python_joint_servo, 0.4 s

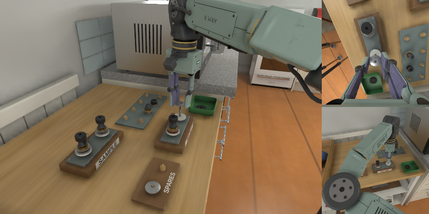R joints -55 112 79 102 66 95 -122, 700 0 97, 0 0 -100, 95 -31 0, 30. Torso joints 598. Camera 620 544 369, 22 -85 -48, -97 -26 1
arm.servo_j([-0.961, 1.948, 1.386, 1.775, 1.160, 1.663, -2.121])
arm.gripper.move(0.030)
torso.move(0.598)

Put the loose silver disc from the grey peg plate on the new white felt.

arm.servo_j([-0.962, 1.911, 1.413, 1.804, 1.200, 1.637, -2.135])
arm.gripper.move(0.024)
